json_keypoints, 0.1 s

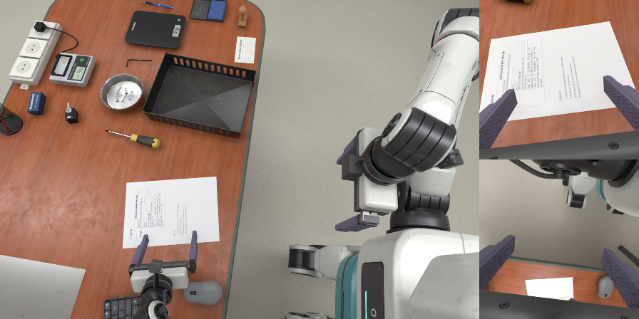R 204 -227 1104, 0 0 -100, 0 100 0, 128. L 598 -111 811, 15 -69 -71, -98 -21 0, 128. Camera 396 -53 1683, 4 -35 -94, -99 -14 1
{"right": {"points": [204.0, -227.3, 1224.3, 204.0, -301.2, 1104.2, 204.2, -153.2, 1104.4]}, "left": {"points": [580.6, -28.4, 895.8, 526.2, -127.2, 811.1, 670.8, -95.5, 810.6]}}

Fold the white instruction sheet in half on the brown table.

{"right": {"points": [210.4, -226.8, 1218.3, 205.9, -279.0, 1097.6, 214.5, -171.4, 1099.0]}, "left": {"points": [580.6, -28.5, 892.8, 545.7, -122.8, 807.9, 651.3, -99.8, 807.8]}}
